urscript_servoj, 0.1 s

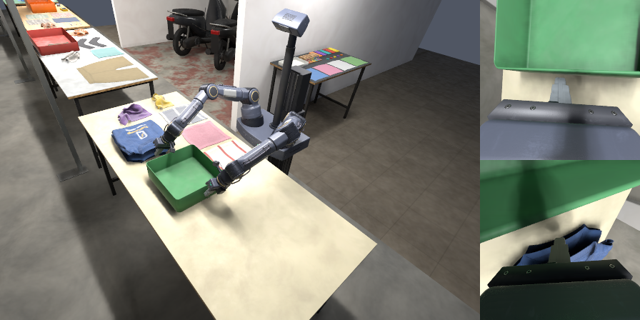R joints -4 72 4 44 -62 56 -51, 749 -218 41, 40 -39 -83, 90 0 43, 0. L joints 22 60 24 56 -13 46 -106, 706 237 68, 38 -42 -82, -91 0 -42, 0. Torso joints 486. Base. Camera 1210 973 1045, -53 -55 -64, -76 64 8
servoj([-0.0729, 1.2618, 0.0761, 0.7617, -1.0767, 0.9718, -0.8955]) # right
rq_move(255) # right
servoj([0.3905, 1.0407, 0.4270, 0.9714, -0.2294, 0.8111, -1.8491]) # left
rq_move(255) # left
set_torso([0.486])
set_base([0.000, 0.000, 0.0000])

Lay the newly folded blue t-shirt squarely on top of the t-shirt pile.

servoj([-0.0432, 1.2720, 0.0814, 0.7606, -1.0697, 0.9472, -0.9165]) # right
servoj([0.3787, 1.0370, 0.4226, 0.9830, -0.2318, 0.8010, -1.8359]) # left
set_base([0.000, 0.000, 0.0003])
